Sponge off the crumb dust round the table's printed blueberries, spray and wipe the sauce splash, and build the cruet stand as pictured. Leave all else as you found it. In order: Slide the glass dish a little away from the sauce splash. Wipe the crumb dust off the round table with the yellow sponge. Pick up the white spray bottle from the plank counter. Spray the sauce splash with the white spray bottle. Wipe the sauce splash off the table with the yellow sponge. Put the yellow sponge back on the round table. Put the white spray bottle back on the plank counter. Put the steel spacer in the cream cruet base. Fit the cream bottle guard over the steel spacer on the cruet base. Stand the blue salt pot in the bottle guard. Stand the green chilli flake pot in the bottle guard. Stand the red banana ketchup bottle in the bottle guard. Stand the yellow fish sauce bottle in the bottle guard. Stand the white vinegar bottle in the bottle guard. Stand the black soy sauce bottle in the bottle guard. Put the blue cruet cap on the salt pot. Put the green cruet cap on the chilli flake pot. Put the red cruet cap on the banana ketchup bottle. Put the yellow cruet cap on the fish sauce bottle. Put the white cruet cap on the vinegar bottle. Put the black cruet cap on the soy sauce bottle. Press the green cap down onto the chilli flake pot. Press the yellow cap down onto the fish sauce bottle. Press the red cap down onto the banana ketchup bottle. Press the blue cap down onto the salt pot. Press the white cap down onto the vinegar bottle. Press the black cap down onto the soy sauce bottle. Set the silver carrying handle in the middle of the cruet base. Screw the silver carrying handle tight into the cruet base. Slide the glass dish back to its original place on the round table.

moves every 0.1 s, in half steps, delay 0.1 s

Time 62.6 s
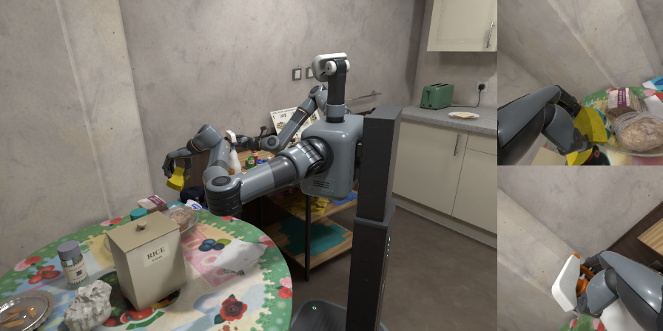C521 R464614613409502458458500591036t517525623i527583625m506572624r485573621e579570648 L426619527474597500596526485030t517484624i525437625m506438625r486439622e491596432

B445496578
B447496573
B450496568
B455497561
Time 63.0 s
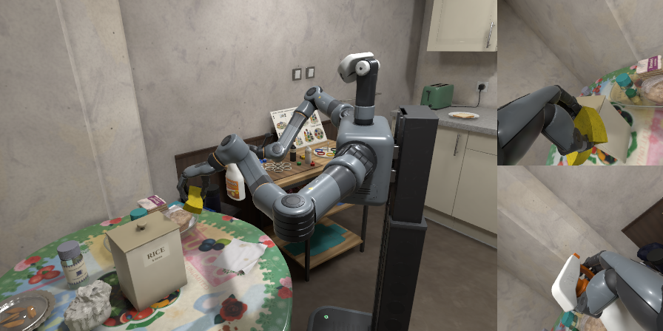C521 R470614570423502437437500577036t517525623i527583625m506572624r485573621e572570635 L454619477475597494596526510030t517484624i525437625m506438625r486439622e535596405

B461498551
R500498504 L500500504 B469498540
B478499530
R498498503 B488499516
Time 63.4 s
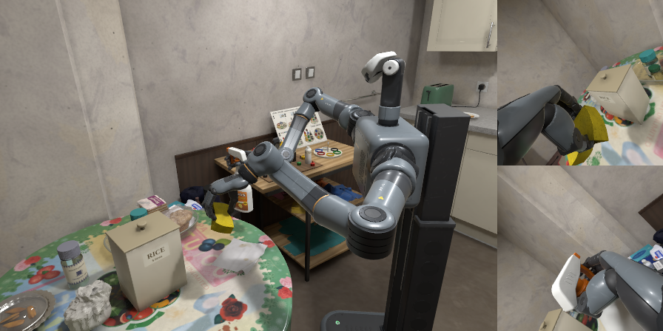C521 R477613551431502428428500569036t517525623i527583625m506572624r485573621e570570627 L473619456476596490594526522030t517484624i525437625m506438625r486439622e564596393

R497500505t501507499i501498500m500496500 L495502504 B496499506
L494502506 B500499507
B501499512
hold
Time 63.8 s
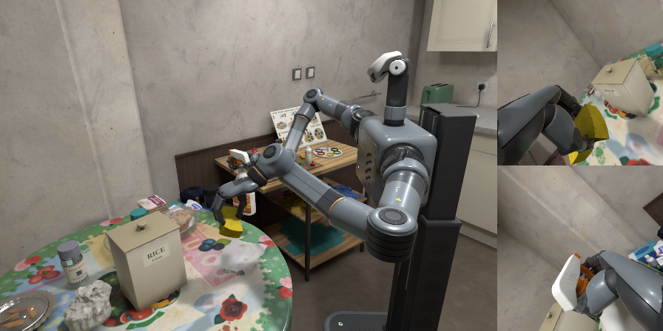C521 R478614548433502426426500567036t516525623i527583625m506572625r485573621e569570626 L475619454476597490594526524030t517484624i525437625m506438625r486439622e567597393

hold
hold
hold
hold
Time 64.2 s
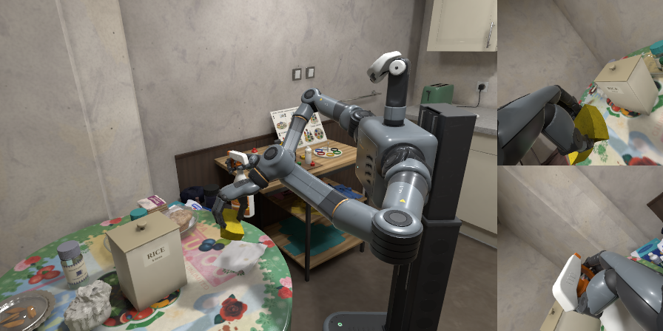C521 R477614545434502425425500566037t516525623i527584625m506573625r485573621e568570625 L477619451476597489593526525030t517484624i525437625m506438625r486439622e568597392

hold
Rt504507499i501497500m499494498
hold
hold
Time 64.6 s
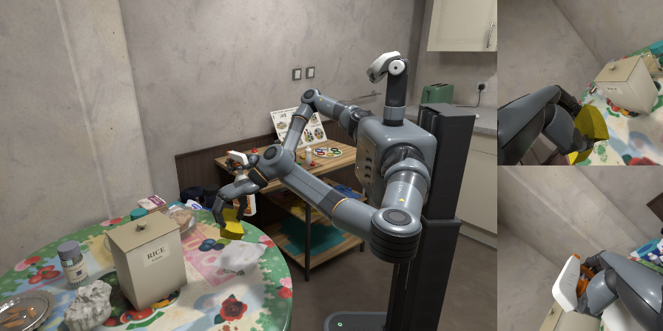C521 R477614546434502425425500566036t516525623i527583625m506572625r485573621e568570625 L476619451476597489593526525030t517484624i525437625m506438625r486439622e568597392

hold
R521504480501492498500 B500500500
R541514457500482496500
R557522438500476493500
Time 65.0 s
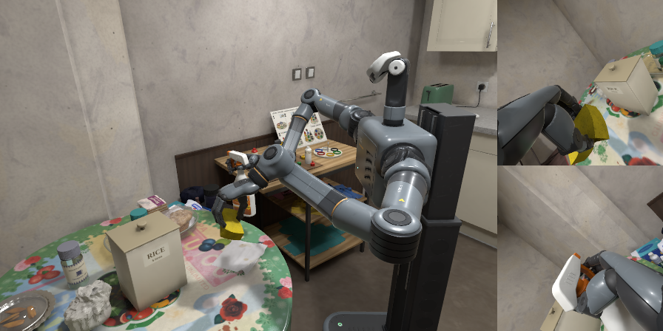C521 R480615543437502422422500563035t516526623i527583624m506571624r485573621e568571625 L476619451476597489593526525030t517484624i525437625m506438625r486439622e568597392

R564524429501472494500
R566526425501470494500
R566526425500468493500e480508486
R568526426500468493500e474506481
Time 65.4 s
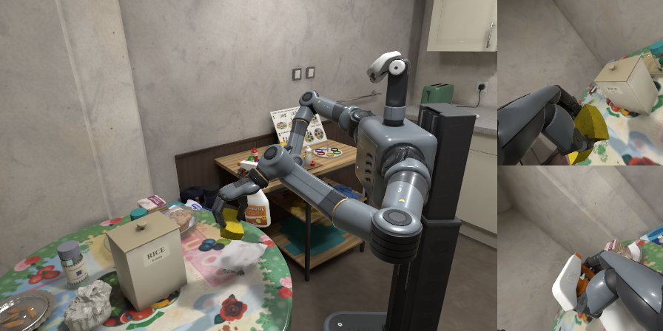C521 R494621527454504411411504546035t517525623i527583624m506571624r485573621e564573623 L476619451476597489593526525030t517484624i525437625m506438625r486439622e568597392

R567526428501470494500
R566528425501470494500
R565528424501468494500
R565526424501468494500
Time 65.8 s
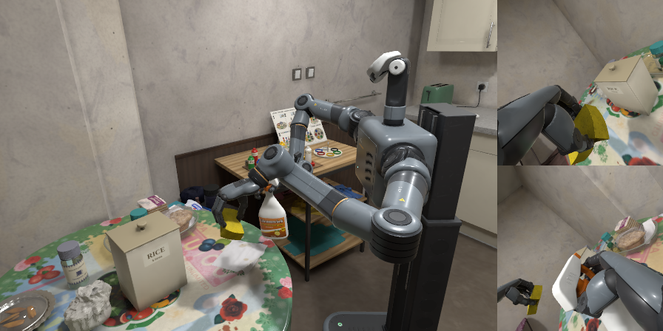C521 R510629508479505402403508521035t517525623i527583624m506571624r485573621e557577618 L476619451476597489593526525030t517484624i525437625m506438625r486439622e568597392

R566526425501470494500e460514461
R566526425502470492500
R566526425502470492500
R565526424501470494500
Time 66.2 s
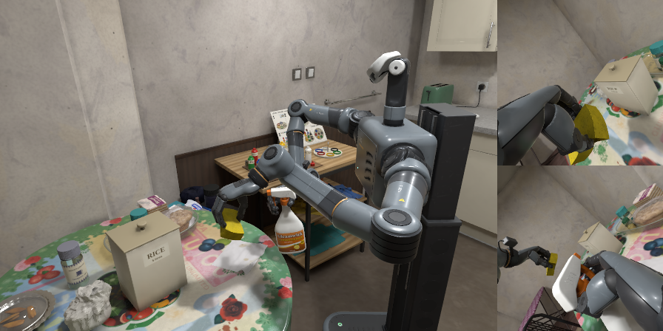C521 R523634494499506400401511502035t517525623i527583624m506571624r485573621e548582609 L476619451476597489593526525030t517484624i525437625m506438625r486439622e568597392

R565528424501470494500
R565528424501468494500e463528440
R566528425501470494500e466524434
R566528425504470493500e470522432
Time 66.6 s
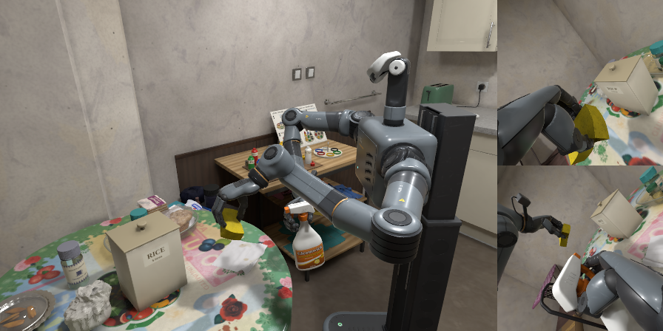C521 R540642475524505403404515477035t516526623i527583624m506571624r485573621e540589596 L476619451476597489593526525030t517484624i525437625m506438625r486439622e568597392

R562530429504470493500e476524433
R536548461502472492500e487526451
R514572496502478489500e492522465
R499590518507488483500
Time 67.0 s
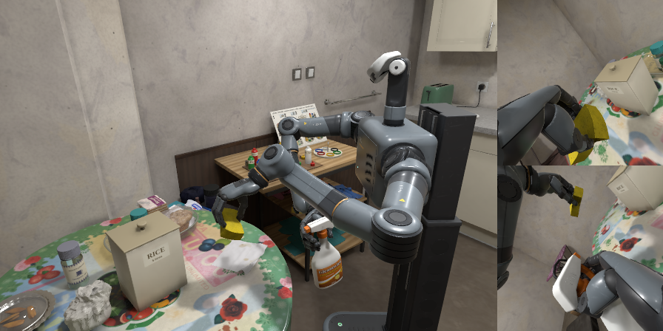C521 R549650465542503409411519459035t516526623i527583624m506571624r485573621e536596585 L477619451476597489593526525030t517484624i525437625m506438625r486439622e568597392

R498598520512494479500
R504600514516498477500
R509592508516500477500
R509574505513500482500
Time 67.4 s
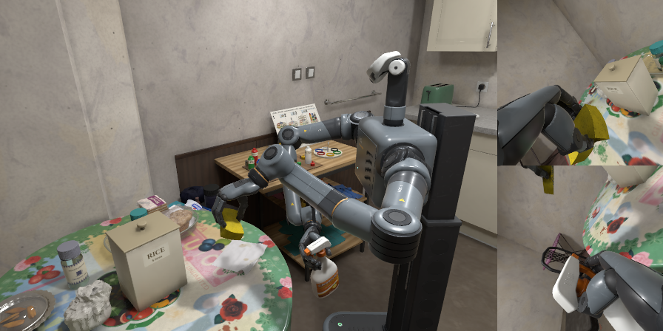C521 R550674469546502411417537458033t515527623i527583624m506571624r485573621e537605580 L476619451476597489593526525030t517484624i525437625m506438625r486439622e568597392

R505552503510500487500t506504499i501497500m499497499e501520478
R502526501507500492500e499506486
Re499498495
R501498503
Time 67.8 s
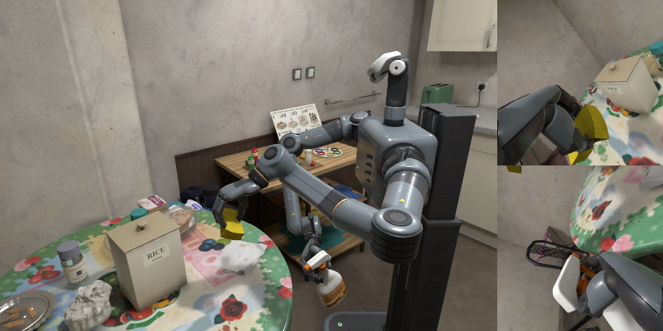C521 R550682469547502412420543458033t516527622i527583624m506571624r485573621e537608577 L476619451476597489593526525030t517484624i525437625m506438625r486439622e568597392

R501496503505502499500
hold
R500496500505500499500
hold
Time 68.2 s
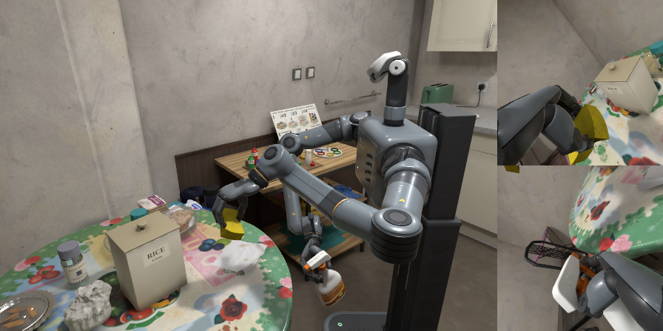C521 R550681469546503411420544460033t516527622i527583624m506571624r485573621e537608577 L476619451476597489593526525030t517484624i525437625m506438625r486439622e568597392

hold
hold
hold
hold
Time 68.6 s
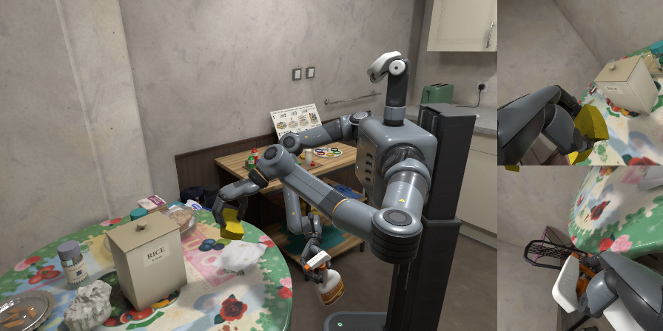C521 R550681469546503412420544460033t516527622i527583624m506571624r485573621e537607577 L476619451476597489593526525030t517484624i525437625m506438625r486439622e568597392

R500500500
hold
hold
R502496501
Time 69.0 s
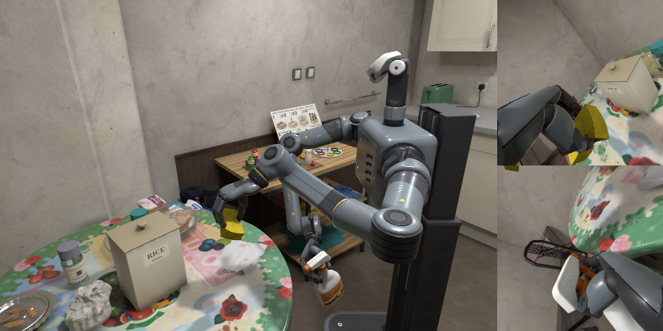C521 R550682469546503412420544460033t516527622i527583624m506571624r485573621e537608577 L476619451476597489593526525030t517484624i525437625m506438625r486439622e568597392

hold
R497486501503500495500
R491466495505502487500
R486450492508504482500
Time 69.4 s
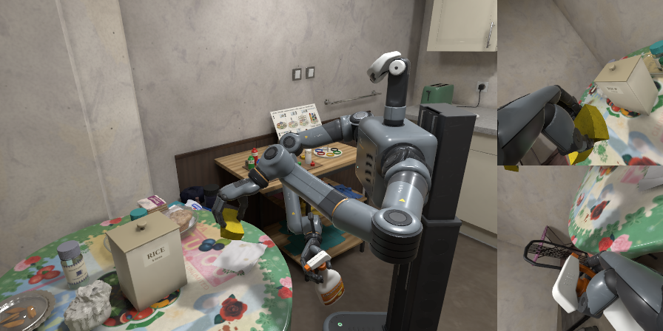C521 R550680469546503411421546460033t516527622i527583624m506571624r485573621e537605578 L476619451476597489593526525030t517484624i525437625m506438625r486439622e568597392

R485442489509504480500
R485448489508504482500e492452498
R489458491506502485500e494458494
R493472496504502489500e497470498
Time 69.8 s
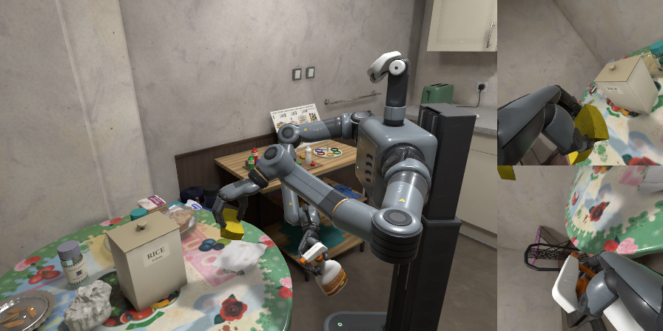C521 R547670467544500410426557464033t516528622i527583624m506571624r485573621e535595579 L476619451476597489593526525030t517484624i525437625m506438625r486439622e568597392

R496484500e499484495
Re499492497
hold
hold
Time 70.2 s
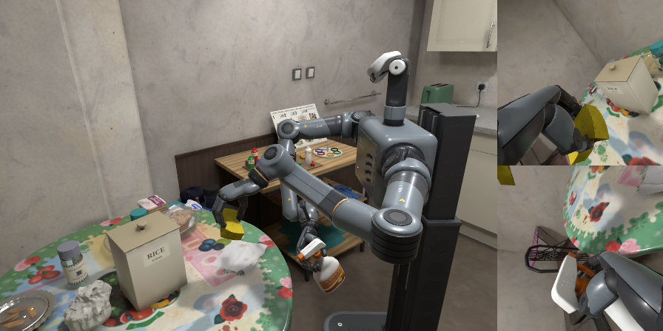C521 R546667467544499410428559464032t516528622i527584624m506570624r485573621e535594579 L476619451476597489593526525030t517484624i525437625m506438625r486439622e568596392

Rt506512498i500490500m499495500
Rt507524492i499482498m500493498
Rt507526490i499479497m500492497
Rt506525490i498477496m500490497r500493499
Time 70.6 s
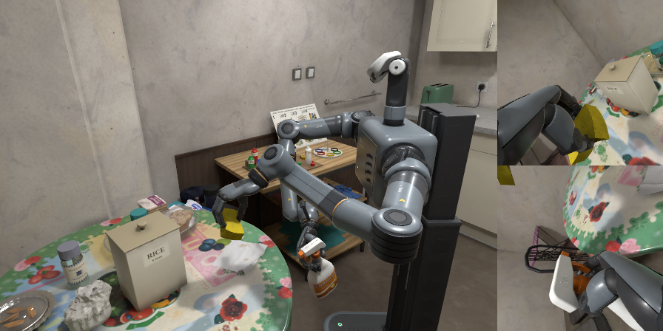C521 R546667467544499410428559464019t518536621i527579624m506564623r485575621e535594578 L476619451476597489593526525030t517484624i525437625m506438625r486439622e568596392

Rt504522491i499481497r501492498
Rr501491498
Rt504523491i499482497m500497500
Ri499482497
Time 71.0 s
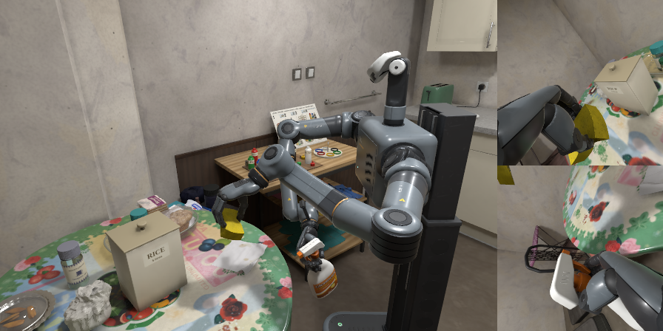C521 R546667467544499410428560464011t518538620i526576623m506555620r485572620e535594578 L476619451476597489593526525030t517484624i525437625m506438625r486439622e568596392

hold
hold
R517480507496498511500 L473498498497514498500
R530464515487498523500 L445496496491530495500
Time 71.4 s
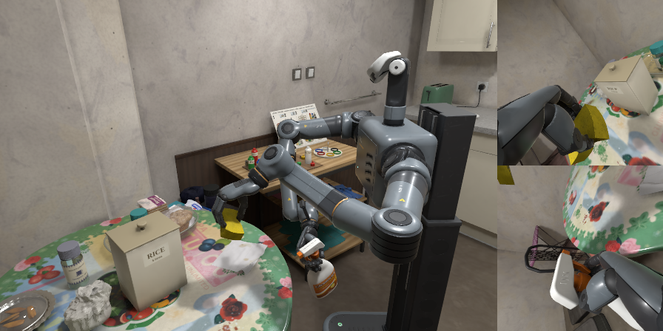C521 R547666467544499410426556463010t518538621i526576623m506554620r485572620e535594580 L474619451476597489594525521030t517484624i525437625m506438625r486439622e567597392

R536456518482500527500 L435498497489538496500
R537454519481500528500 L439504497489538496500
R539446520483500529500e511506529 L453518489489538496500
R539436520484500528500t503523490e509492528 L471534483490538497500
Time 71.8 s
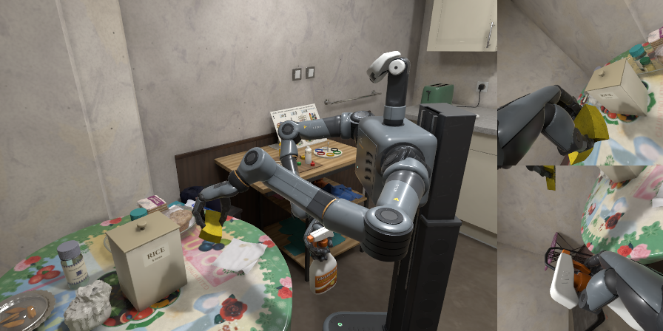C521 R555656471544496410416534457011t519538621i526576623m506554620r485572620e537597588 L462621450478597488597522493030t517484624i525437625m506438625r486439622e564597394

R535432527483500525500e511484534 L496558475490538497500
R525434540485502522500e514474540 L518578469489538496500
R505452559492504514500e519462550 L529588466490538494500
R485468570499506506500e524454555 L531590467490536494500
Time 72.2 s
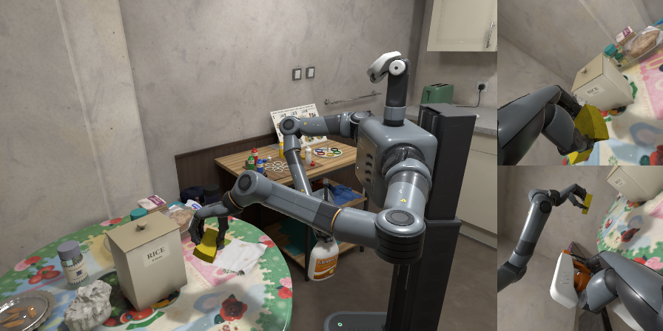C521 R559643482542494410411516457011t518538621i526576623m506554620r485571620e540592597 L464639442478597486591515461030t517484624i525437625m506438625r486439622e572596390

R479480564502506501500e527460546 L532592465489536496500
R483486546500504500500e520468533 L532592465489536496500
R493492524500502500500t503522491i499482497e508486514 L532590465490536494500e513496494
Re503496502 L533594463491536492500e512496495
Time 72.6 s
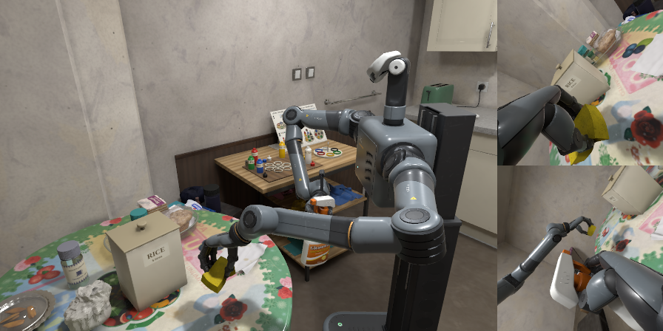C521 R556641490540494408410516460011t518538621i526576623m506554620r485571620e545585605 L470657436478596485579509439030t517484624i525437625m506438625r486439622e578595387

L529588461491536495500e504492498
L530594464489536496500e500504500
R499496502501500503500 L527588469489536496500e494516503
L527588474491532495500
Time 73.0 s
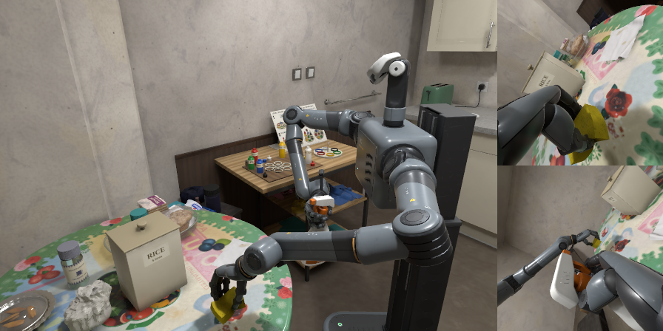C521 R556640490540493408410516460011t518538621i526576623m506554620r485571620e545585605 L477676428477596484560501420030t517484624i525437625m506438625r486439622e578595387

L516576484495518497500
L507558492
R501496498501500503500t502522491i499482497r500494499 L501530498
L502510501
